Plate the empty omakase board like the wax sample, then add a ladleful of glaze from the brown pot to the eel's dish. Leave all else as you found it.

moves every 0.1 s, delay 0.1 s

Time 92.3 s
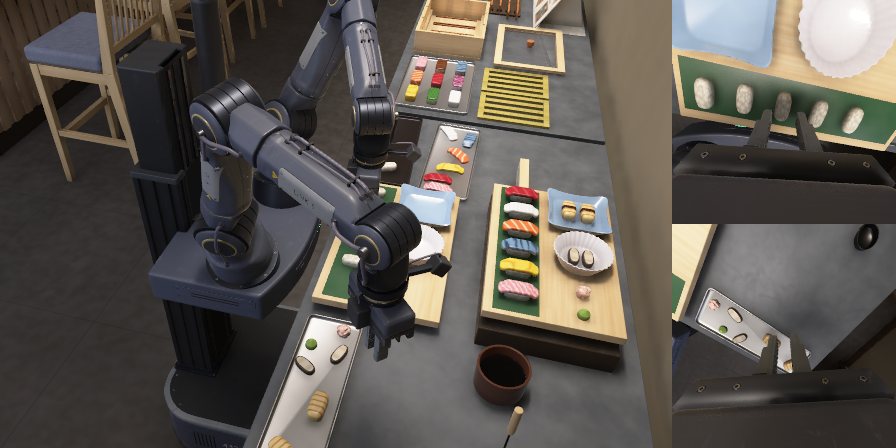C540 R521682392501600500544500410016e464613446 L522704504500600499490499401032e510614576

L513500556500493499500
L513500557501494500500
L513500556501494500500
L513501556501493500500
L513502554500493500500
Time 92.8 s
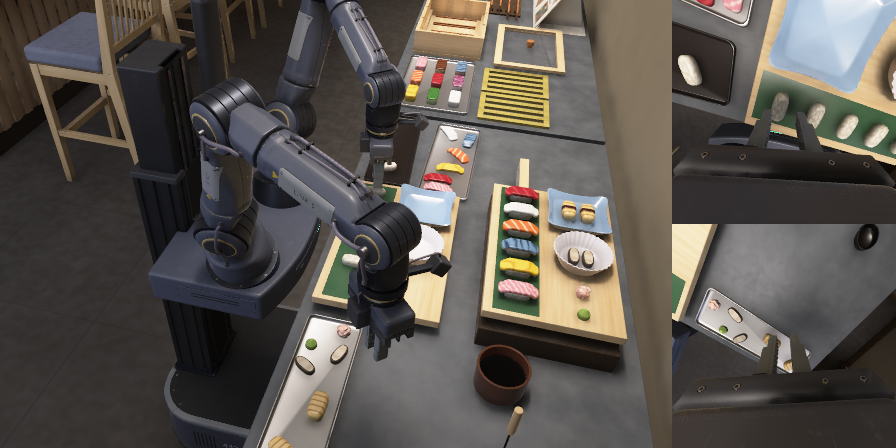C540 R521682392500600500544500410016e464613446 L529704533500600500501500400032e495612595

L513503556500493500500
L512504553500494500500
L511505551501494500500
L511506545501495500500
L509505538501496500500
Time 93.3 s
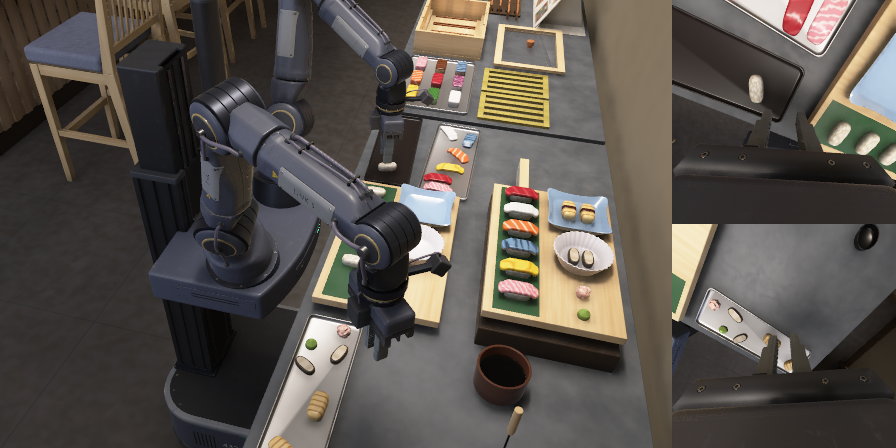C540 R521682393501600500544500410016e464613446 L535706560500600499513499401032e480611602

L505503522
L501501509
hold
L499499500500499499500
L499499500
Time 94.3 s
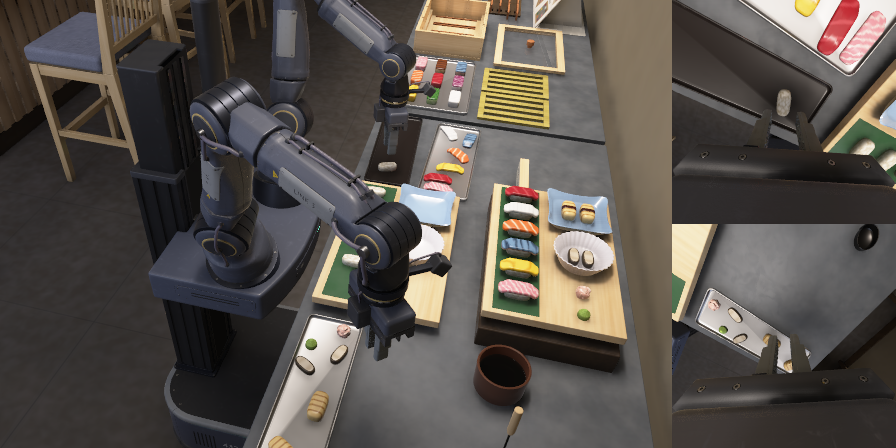C540 R521682393501600500544500410016e464613446 L538707570500600500517500401032e477611603

L499531501
L499527500
L499521500
L498515500
L499508500
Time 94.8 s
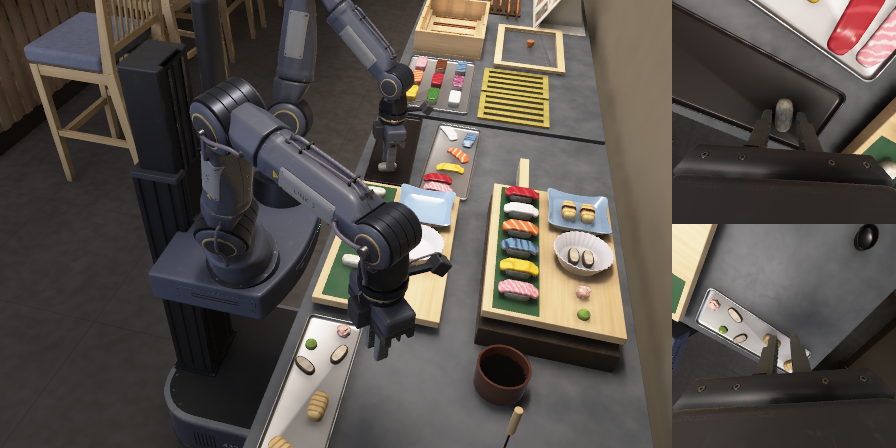C540 R521682393501600500544500410016e464613446 L538721570500600500516500401032e487612601

hold
hold
L499499501500500500487
hold
hold
hold
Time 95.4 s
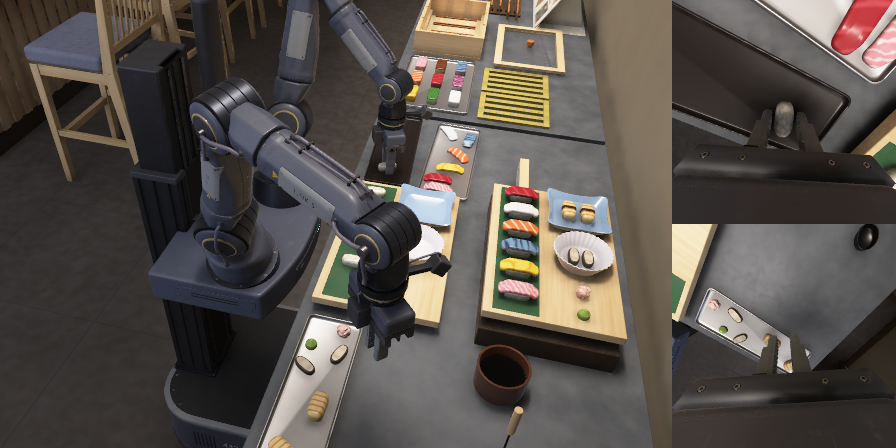C540 R521682393501600500544500410016e464613446 L538723570500600500516500401032e488612601

hold
hold
hold
hold
L499487500
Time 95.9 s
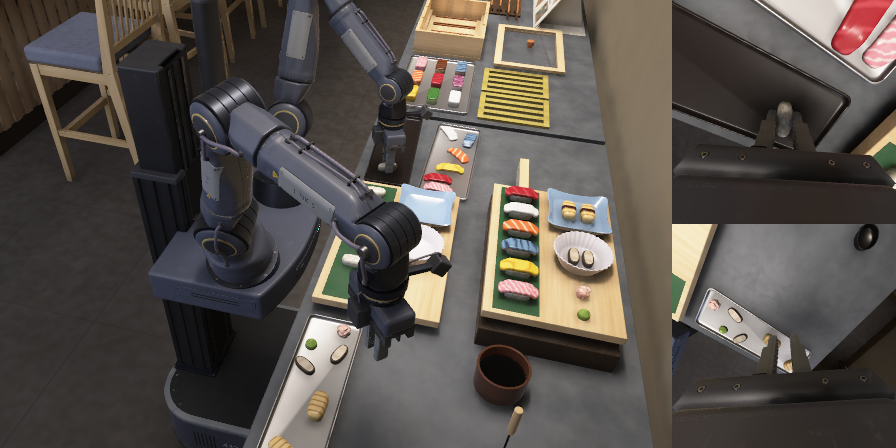C540 R521682393501600500544500410016e464613446 L538723570500600500516500401020e488612601

L499473497500502499500
L496463484500503499500
L492464471500504500500
L489470457500505500500
L487481450500506500500
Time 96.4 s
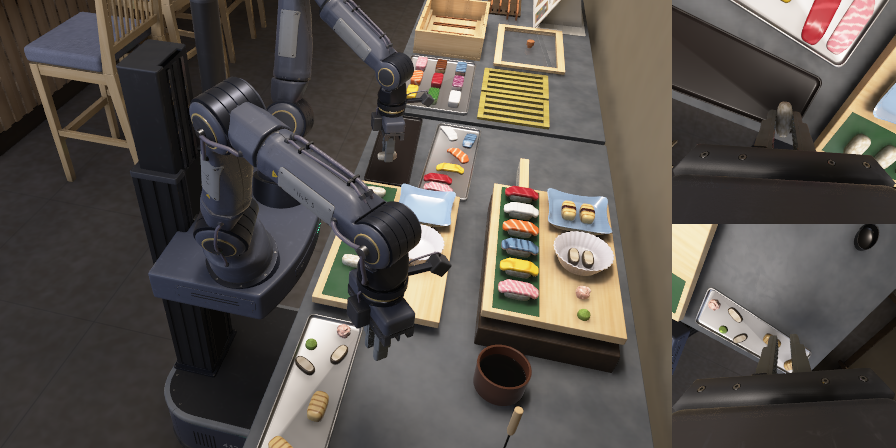C540 R521682393501600500544500410016e464613446 L536708562500600500512500401020e481611602

L485490446500506501500
L485495445500506501500
L486498446499505500500
L486499444499505500500
L485500445499505500500e538504472
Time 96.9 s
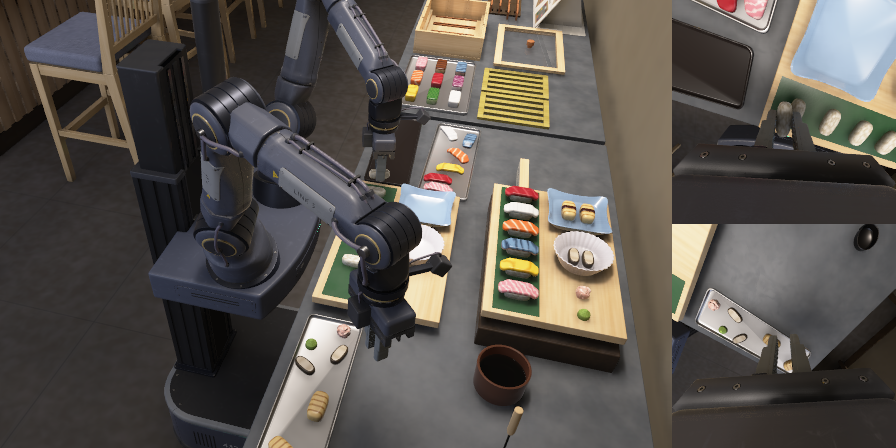C540 R521682393500600500544500410016e464613446 L529704534500600501502501400020e493611596

L485500445499505500500
L486500445499505500500
L486500444500506500500
L485500444500506500500
L485499445499506500500
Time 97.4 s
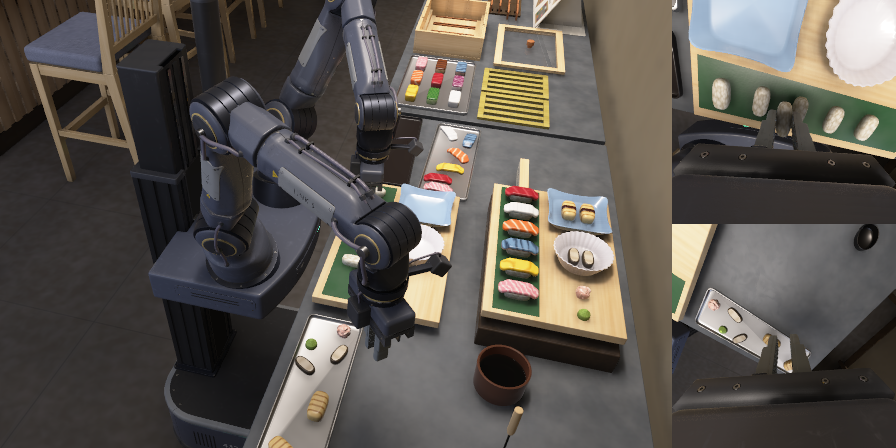C540 R521682392501600500544500410016e464613446 L522705505500600501492501400020e510614578

L486499446499505500500
L485500445499505500500
L486501446499505500500
L486502446499506500500e504519451
L487504450499505500500e502520454
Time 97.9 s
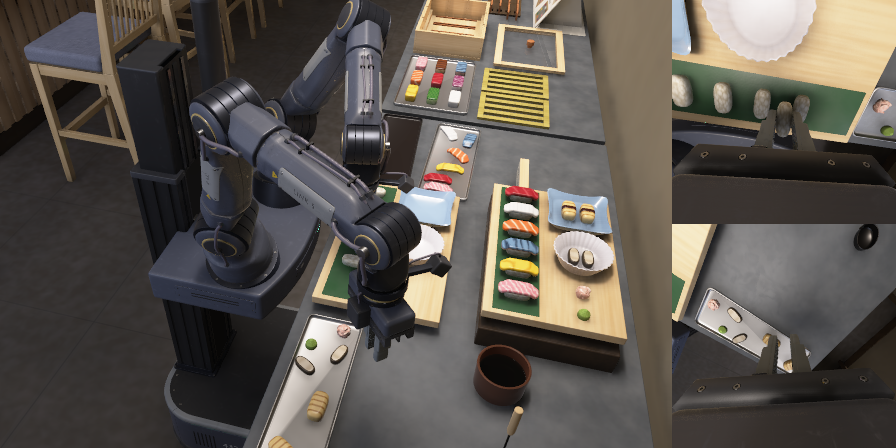C540 R521682392501600500544500410016e464613446 L515705476500600501483501401020e516620553

L488508456499505500500e499520458
L491513469e499516468
L494518481499502499500
L498517492499501499500
L499514498500501500512
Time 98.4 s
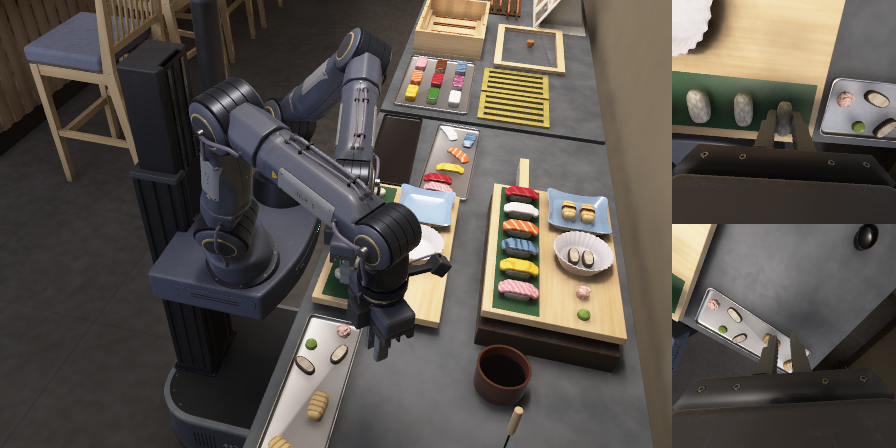C540 R521682392501600500544500410016e463613446 L511711459500600500477500403020e517629534

L500507501
hold
hold
hold
hold
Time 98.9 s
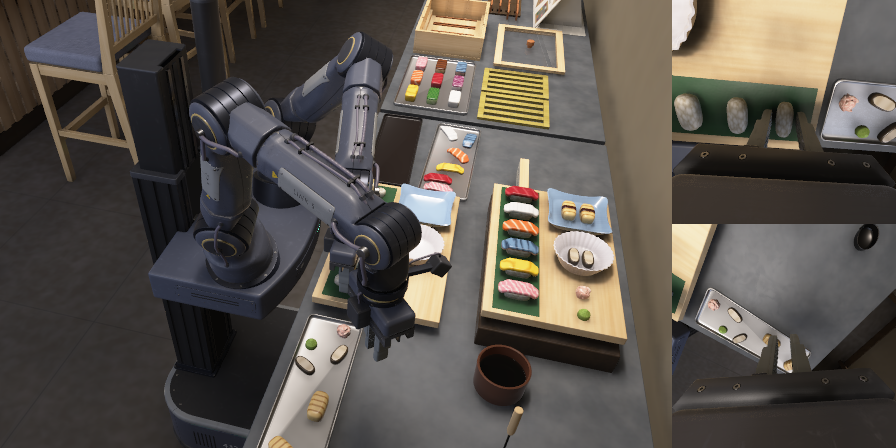C540 R521682392501600500544500410016e463613446 L511714458500600500476500403032e517631532

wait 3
L500485502
L502472505
L510468519
L520474534500500500505
L526482545500501500500
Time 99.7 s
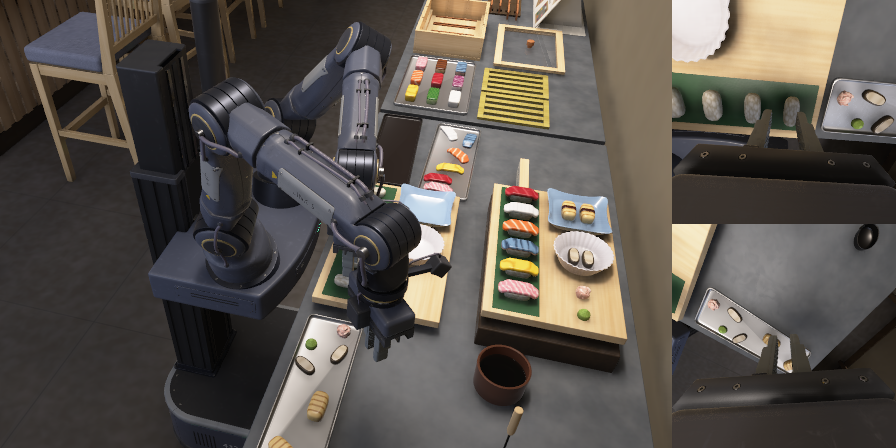C540 R521682392501600500544500410016e463613446 L514705463500600500476500403032e516627537

L527490547e509488544
L528496548e508491544
L528498548e505492543
L529499550
L528499548
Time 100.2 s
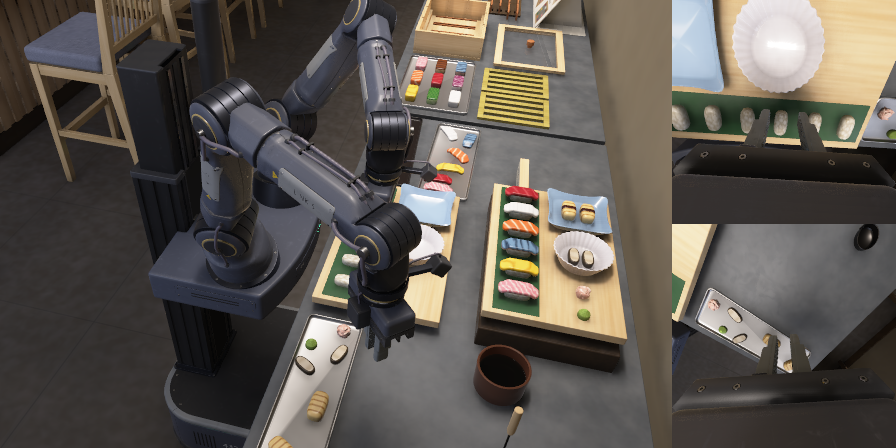C540 R521682392501600500544500410016e464613446 L528701487500600500475500403037e520621560

L529500549500501500500
L528499548
L528499548
L528499549
L528500549
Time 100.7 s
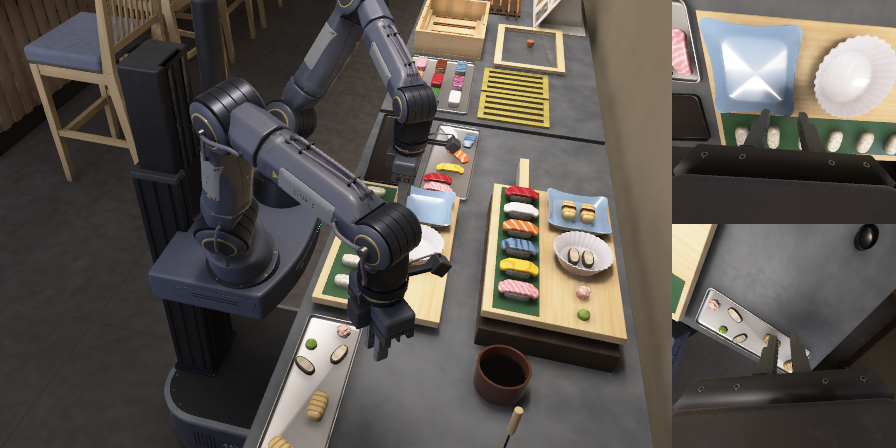C540 R521682392501600500544500410016e464613446 L543701511500600499474499403037e517618580

L529500549
L528501548501501499500
L528501548
L528502549e495503520
L528504548500500500500
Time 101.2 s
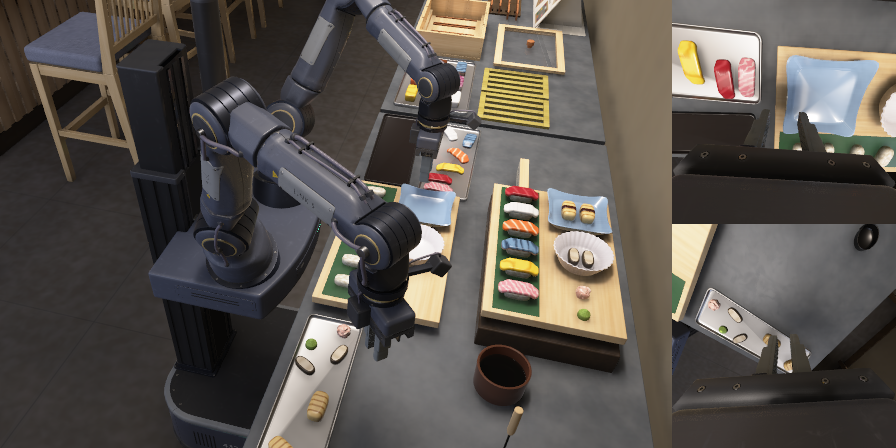C540 R521682393501600500544500410016e464613446 L558701536500600500473500404037e511617592

L529506549
L528507547500501500500
L527508546
L526509545
L522508538
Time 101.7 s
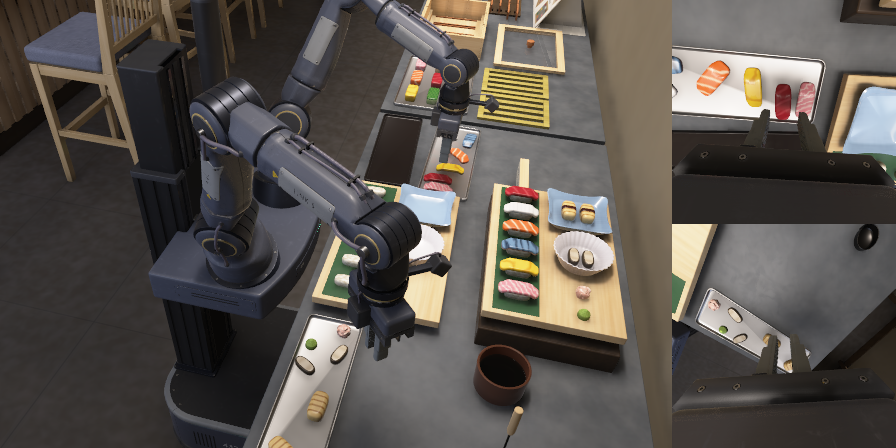C540 R521682393501600500544500410016e464613446 L572705560500600500472500404037e510619600

L519508532
L510504518
L503501507
hold
hold
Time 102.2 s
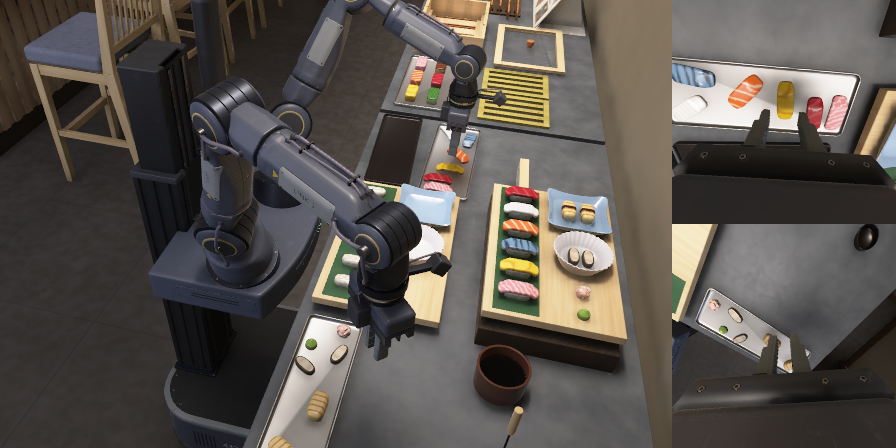C540 R521682393501600500544500410016e463613446 L579708571500600500472500404037e513621603

hold
L499513499500498500500
L499525498500496500500
L498531499500496500500
L498527500
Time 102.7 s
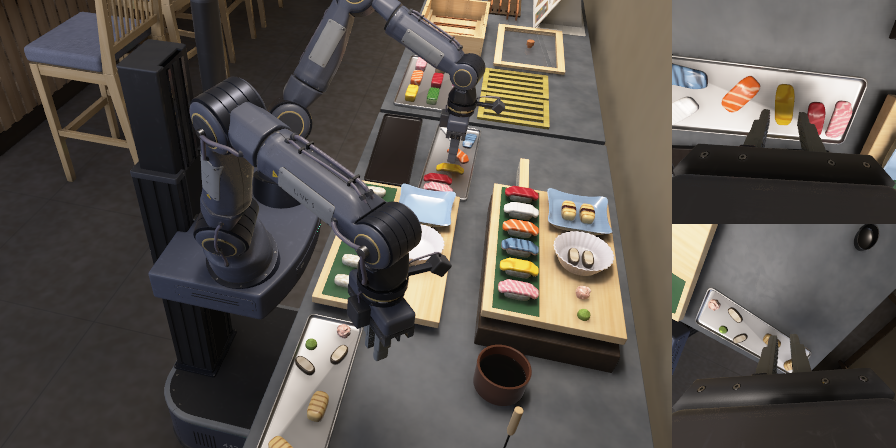C540 R521682393501600500544500410016e463613446 L579714570500600500476500403037e515622602

L499522501
L499515500
L499508500
hold
hold
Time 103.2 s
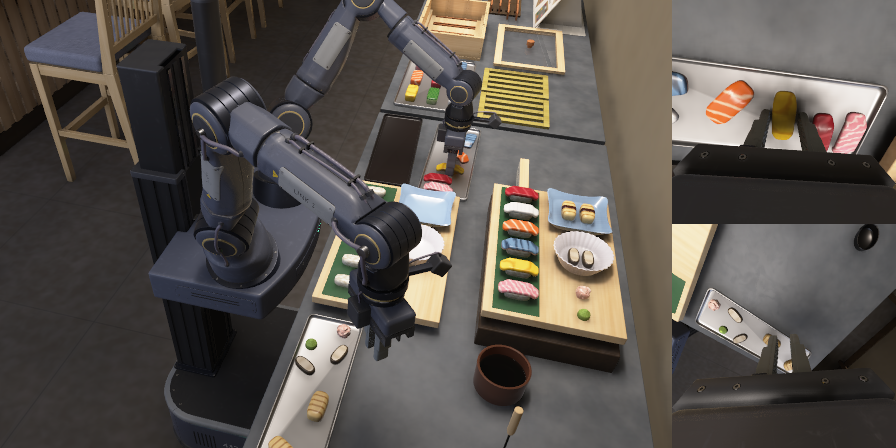C540 R521682393501600500544500410016e463613446 L578723570500600500477500403037e519624602

L499499501500500500487
hold
hold
hold
hold
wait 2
